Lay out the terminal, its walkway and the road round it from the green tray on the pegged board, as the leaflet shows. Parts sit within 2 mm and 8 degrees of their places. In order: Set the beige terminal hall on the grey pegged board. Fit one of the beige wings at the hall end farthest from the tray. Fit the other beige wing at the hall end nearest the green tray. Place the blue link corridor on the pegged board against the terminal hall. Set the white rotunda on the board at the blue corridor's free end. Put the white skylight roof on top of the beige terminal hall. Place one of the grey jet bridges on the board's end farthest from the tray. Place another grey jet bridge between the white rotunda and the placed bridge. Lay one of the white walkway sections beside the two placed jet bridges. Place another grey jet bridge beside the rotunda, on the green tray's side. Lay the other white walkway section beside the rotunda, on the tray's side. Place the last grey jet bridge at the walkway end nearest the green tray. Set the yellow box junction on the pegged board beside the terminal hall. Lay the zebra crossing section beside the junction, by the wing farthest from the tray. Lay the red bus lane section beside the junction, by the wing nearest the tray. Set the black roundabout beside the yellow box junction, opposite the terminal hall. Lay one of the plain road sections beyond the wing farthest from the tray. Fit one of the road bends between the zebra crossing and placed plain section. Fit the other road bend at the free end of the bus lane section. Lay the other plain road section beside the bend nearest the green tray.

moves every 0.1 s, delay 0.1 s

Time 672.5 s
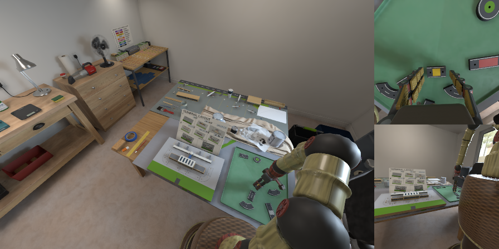C547 R638747330500600500592500540074e608583295

R498508498
R499505499
R500504499
R499503500
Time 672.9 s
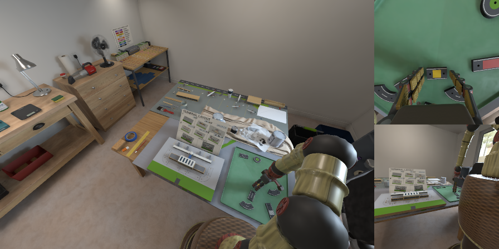C547 R638751329500600500592500540074e609585296

R499502499
hold
hold
R499498499500499500477
hold
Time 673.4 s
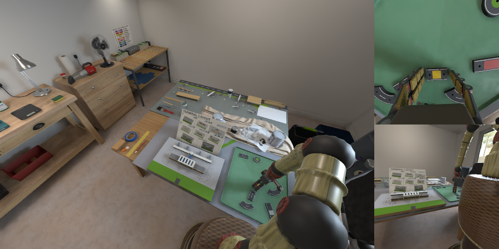C547 R638752329500600500592500540074e610587296

R499498500
hold
hold
hold
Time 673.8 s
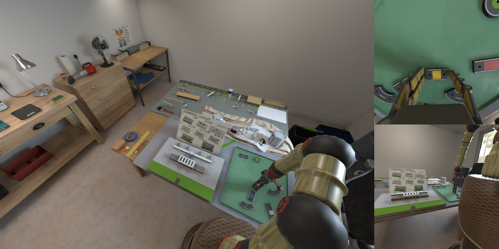C547 R638752329500600500591500541070e610587297

hold
hold
hold
hold
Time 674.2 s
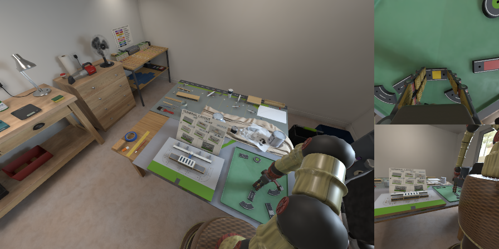C547 R638752329500600500591500541059e610587297

hold
hold
R499485499
R497470499500501500500
R490457501500503500500
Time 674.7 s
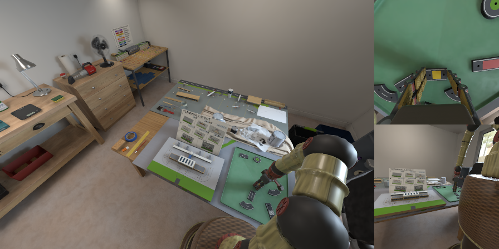C547 R637748329500600500591500541059e609585296

R480455503500505500500
R467463506500507500500
R456475508499509500500
R448488510499510501500
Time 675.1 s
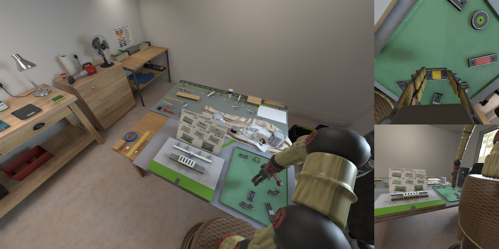C547 R628732332501600500595499533059e599571291

R446495511500510501500
R444499510500510501500
R444499509500510501500
R444499510500510501500
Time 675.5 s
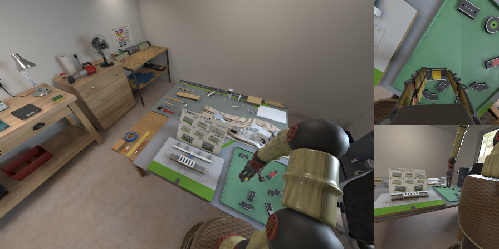C547 R605730336501600499598499518059e586567294

R445499510501510501500
R445499510501510501500
R445500510500510502500
R445499510500510502500
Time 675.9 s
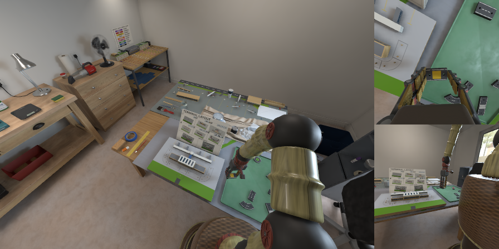C547 R582730341501600500600499504059e573565297

R445499510500510502500
R445499510500510501500
R445500510500510501500
R445499511501510501500
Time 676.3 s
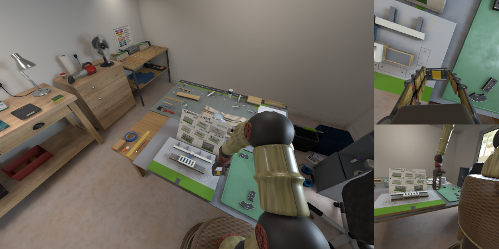C547 R559730346501600499599499489059e559566300

R446499511501510502500
R446499511500510502500
R446499510500510502500
R445499510500510501500
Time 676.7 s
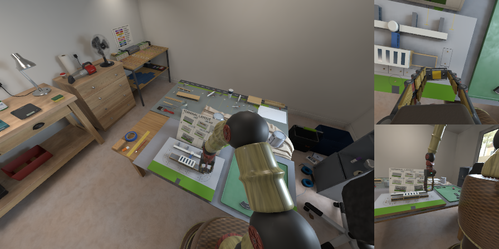C547 R536730350501600500597499474059e546567302

R445499510500510501500
R446499511500510501500
R447501511500509502500
R452505509501506502500
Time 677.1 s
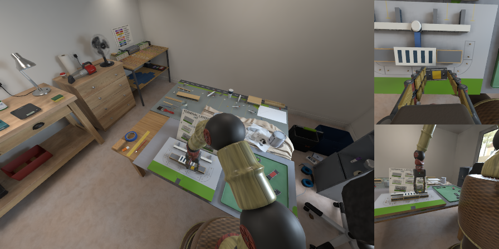C547 R513730355501600499592499461059e533570304

R460510508501504501500
R475518504
R489524502
R498525500
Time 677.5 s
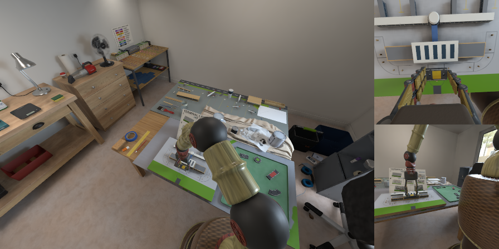C547 R499736358501600500590499456059e523576306

R501520500
R502511498
hold
R500498499
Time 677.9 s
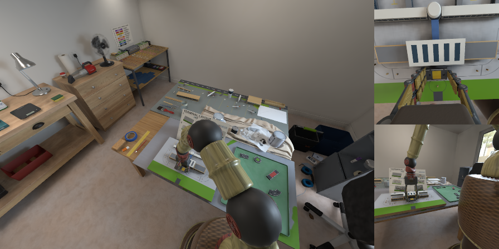C547 R499744358500600500590500456059e521583310

hold
hold
hold
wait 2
R502498498
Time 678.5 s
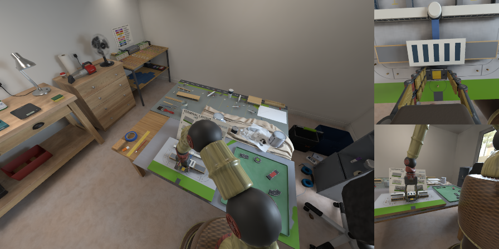C547 R499744358500600500590500456059e521583310

hold
R502498499
hold
hold
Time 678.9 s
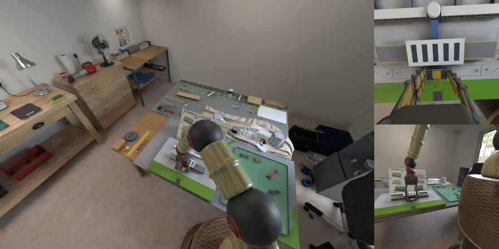C547 R499744358500600500590500456059e521583310

hold
R501499499
R501500498
hold
R501500499
R501500499
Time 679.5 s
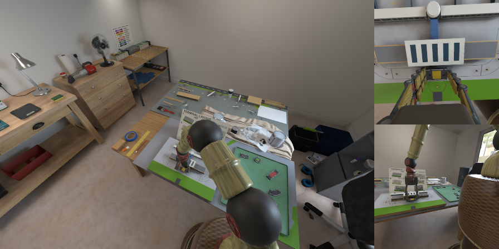C547 R499744358500600500590500456059e521583310

R501501499
R500502499
R500502499
R501502499
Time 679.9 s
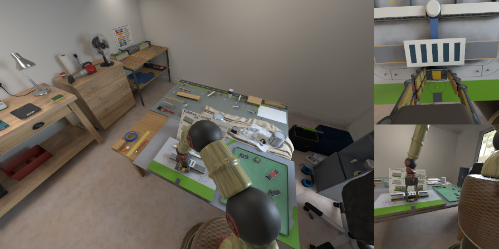C547 R499746358500600500590500456059e521584311

R501501499
R501502499
R501502499
hold
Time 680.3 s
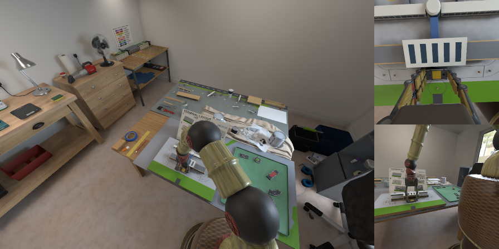C547 R499747358500600500590500456059e521585311

hold
R501499499500500500510
R501499499500500500503
hold
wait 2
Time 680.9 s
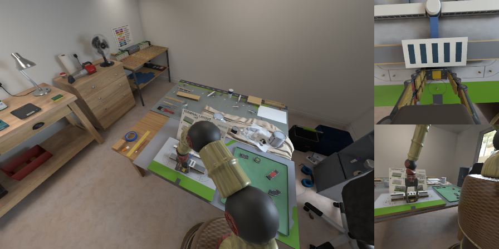C547 R499747358500600500590500456059e521585311

hold
hold
R501491499
R501482499
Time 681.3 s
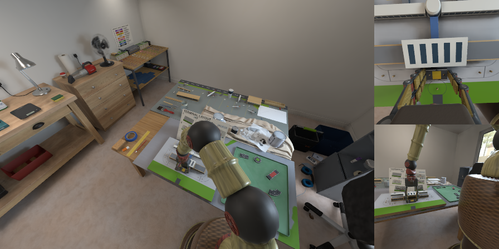C547 R499747357500600500590500456062e521585311

R501471499
R502466498
R508469496
R517477492500500500487
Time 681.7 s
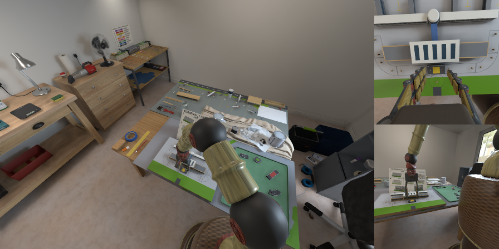C547 R500736357500600501590501456062e523578307

R531485484500499500500
R543490478500497500500
R550495475499496500500
R551498475499496499500
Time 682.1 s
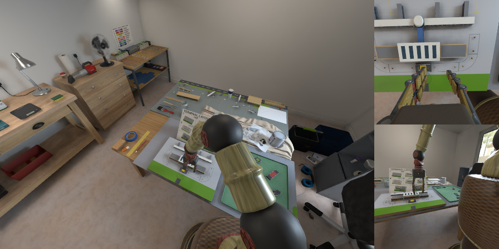C547 R514730351499600501591501459053e531570302

R550499476500495499500
R550499475500495499500
R551499474500495499500
R551499475499495499500
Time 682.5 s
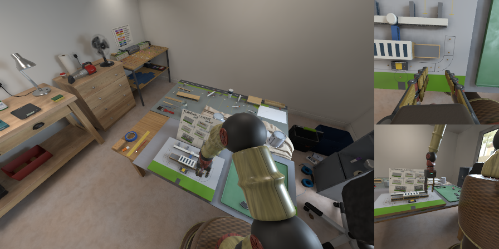C547 R535730341499600501594501465049e542565299

R551499475499495499500
R551498476500496499500
R550499475500496499500
R550499475500495499500
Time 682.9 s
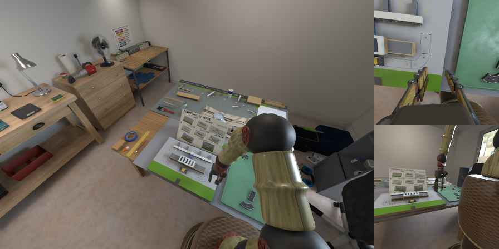C547 R556730330499600500596501471049e555563295

R551499475500495499500
R551499475500495498500
R551499475499496498500
R551499476499495499500
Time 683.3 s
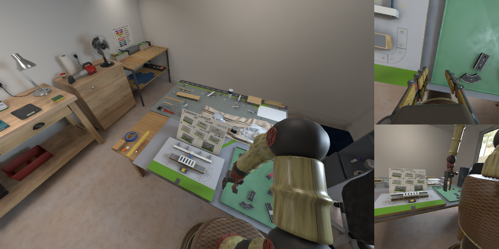C547 R577731320499600501598501479049e568561290

R551499476500495499500
R551499476500495499500
R551498476499496498500
R552498476499496498500
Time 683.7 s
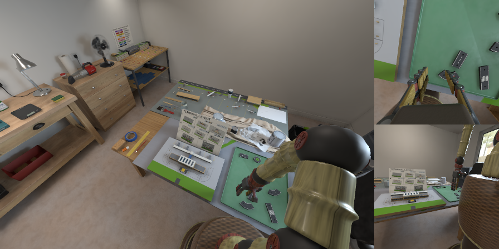C547 R598730310498600501599502485049e582561284

R551499476499495498500
R551499476499495499500
R551500475499495499500
R551501476500496498500
